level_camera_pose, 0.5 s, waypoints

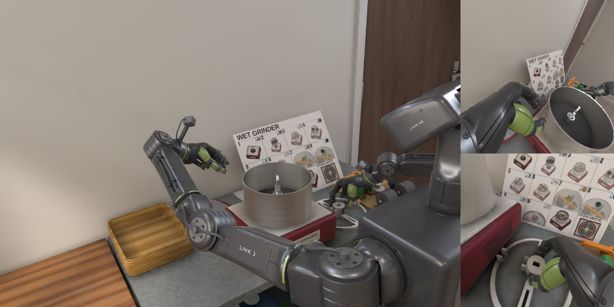R 321 716 1110, -38 90 -23, -50 1 87, 35, tips 15 22 124, 23 71 125, 6 72 125, -10 40 63, -21 39 57. L -61 484 1013, 74 67 -4, -4 -1 -100, 26, tips 15 -26 124, 24 -67 125, 6 -68 125, -10 -40 66, -21 -39 59. Base. Camera 748, -3 40 92, 100 8 0
R580679527462590477450501587035t500500500i500500500m500500500r500500500l500500500 L485621503574567496496499400026t500500500i500500500m500500500r500500500l500500500 B500500500

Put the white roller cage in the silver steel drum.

R581657528462590479451500587020t503524493i499488497m499488496r500501495l500500497 L485621503574567496496499400027l500499499 B500499500
